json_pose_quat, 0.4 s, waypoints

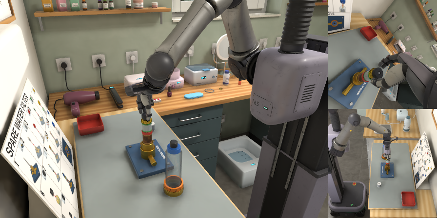R 465 -128 189, 1 1 -100, 2 -100 -1, 41, tips 13 13 104, 19 66 105, 6 67 106, -8 34 55. Base. Camera 652 501 533, -33 -83 -45, -93 37 -1
{"arm": {"position": [0.465, -0.128, 0.189], "rotation": [0.004, -1.000, -0.009, -0.004], "gripper": 0.041, "thumb": [0.013, 0.013, 0.104], "index": [0.019, 0.066, 0.105], "middle": [0.006, 0.067, 0.106], "ring": [-0.008, 0.034, 0.055]}, "base": [0.000, 0.000, 0.000]}

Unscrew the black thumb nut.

{"arm": {"position": [0.464, -0.126, 0.189], "rotation": [-0.002, -0.937, 0.350, 0.000], "gripper": 0.042, "index": [0.019, 0.067, 0.105]}}
